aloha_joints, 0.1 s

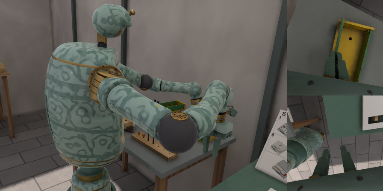R joints 80 70 -72 120 125 -116 -123, 400 -331 221, 0 0 -100, 50 -86 0, 26. L joints 65 20 -52 48 87 -86 -10, 644 200 69, 19 -25 -95, -80 -60 0, 3. Torso joints 355. Base. Camera -17 -999 658, 24 92 -31, 97 -24 4
[1.135, 0.346, -0.916, 0.843, 1.524, -1.507, -0.177, 0.03, 1.390, 1.227, -1.257, 2.088, 2.186, -2.028, -2.149, 0.23, 0.355, 0.000, 0.000, 0.000]

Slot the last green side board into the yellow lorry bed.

[1.125, 0.348, -0.908, 0.837, 1.527, -1.489, -0.199, 0.00, 1.390, 1.227, -1.257, 2.088, 2.186, -2.028, -2.149, 0.23, 0.355, 0.000, 0.000, 0.000]
